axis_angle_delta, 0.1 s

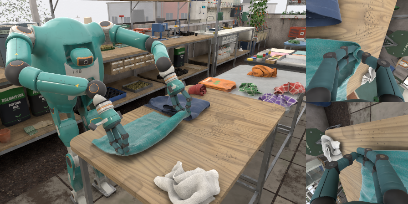R 704 -179 865, 62 0 -78, -78 0 -62, 0, tips 0 -7 145, 12 7 146, -12 4 146. L 703 180 891, 59 2 -81, 81 7 59, 0, tips 0 7 143, 12 -10 145, -12 -9 145. Base. Camera 1230 -560 1317, -65 65 -39, 71 70 -1

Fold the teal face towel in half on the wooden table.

right position: 0.3 0.1 0.0; rotation: 0.18 -0.98 0.00 1.6; thumb: 0.0 0.1 -0.1; index: 0.0 -0.1 -0.1; middle: 0.0 0.0 0.0
left position: 0.4 0.0 -0.1; rotation: -0.14 -0.99 0.00 1.5; thumb: 0.0 -1.8 -1.0; index: 0.0 1.7 -0.8; middle: 0.0 1.5 -0.7
base: 0.0 0.0 0.0
